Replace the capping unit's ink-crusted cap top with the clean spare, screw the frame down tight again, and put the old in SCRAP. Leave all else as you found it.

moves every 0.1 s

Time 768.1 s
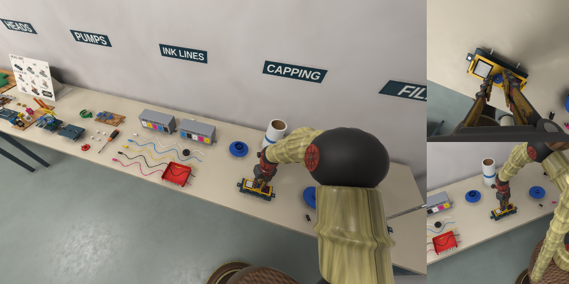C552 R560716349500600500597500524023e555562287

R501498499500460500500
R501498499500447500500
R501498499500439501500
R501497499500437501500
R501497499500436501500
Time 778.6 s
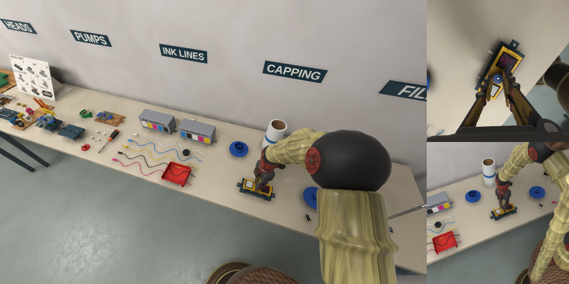C552 R560715349500600500534500406023e555562286

R501498498500437500500
R502498498500439500500
R502498498500449500500
R502498498500463500500
R502498498500480500500
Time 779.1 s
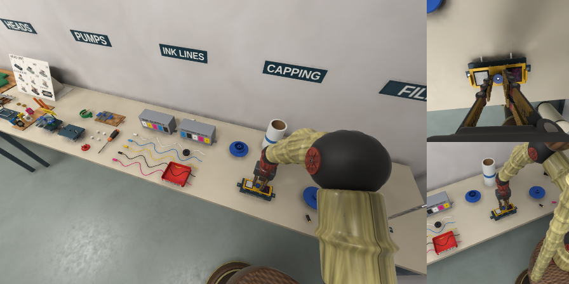C552 R560715349500600500594500465023e555562286

R502498499500492500500
hold
hold
R500498499500500500500
hold
hold
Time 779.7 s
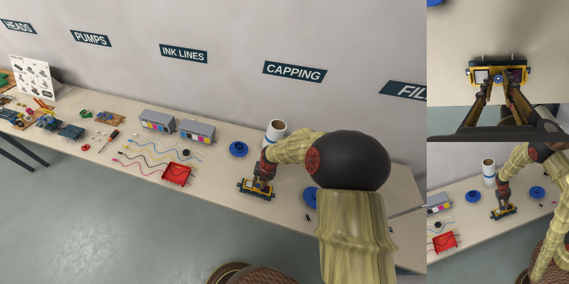C552 R560715349500600500595500469023e555562286

hold
R501498499500503500512
R502498498500507500500
R502498498500515500500
R502498498500525500500
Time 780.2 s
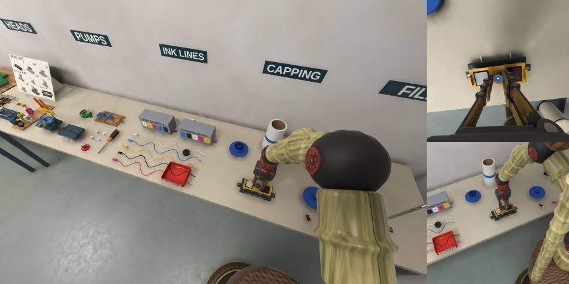C552 R560715349500600500590500455026e555562286

R502498499500541499500
R501498499500555499500
R500498499500561499500
R499498499500563500500
R500499499501563500500
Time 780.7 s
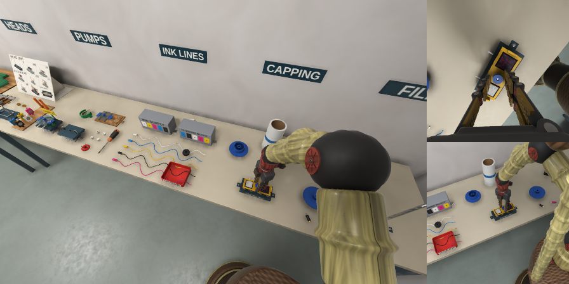C552 R560715349500600500512500401035e555562286

R501499498501563499500
R501498498500563499500
R500498499500563500500
R500498499500562500500
R500499498500562500500
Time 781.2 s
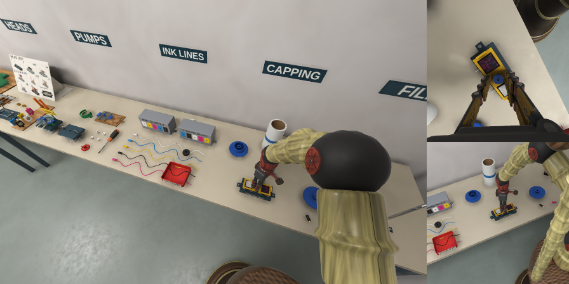C552 R560715349500600500417500445035e555562286

R500498499500563500500
R500499499500563500500
R501498499500563500500
R501499498500563499500
R500498498500563499500
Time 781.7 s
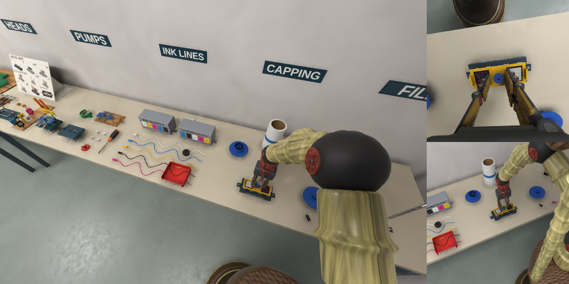C552 R560715349500600500414500551035e555562286

R500498498500563500500
R500498499501563500500
R500499499500562500500
R500499499500562500500
R500498499500563499500
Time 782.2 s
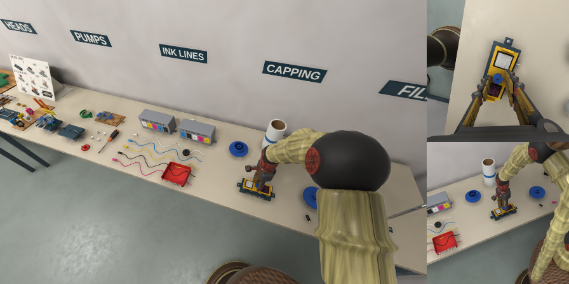C552 R560715349500600500507500600035e555562286

R500498498500563499500
R500498498500563500500
R501498498501563500500
R501498499500561499500
R500499499500550499500
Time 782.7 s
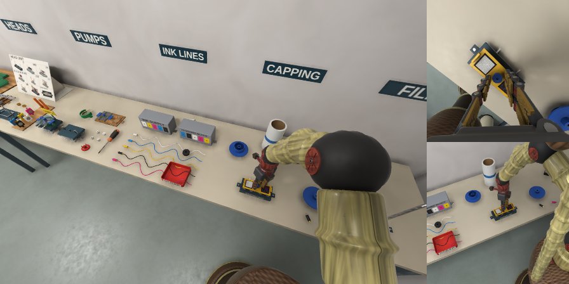C552 R560715349500600499592500539035e555562286

R500499499500537500500
R500499499501520500500
hold
R500498498500501500500
hold
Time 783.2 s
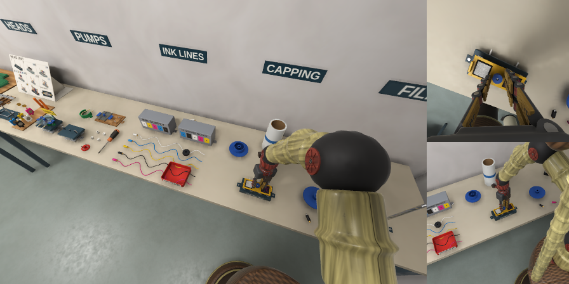C552 R560715349500600500599500515035e555562286

hold
R500498499500500500485
hold
hold
hold
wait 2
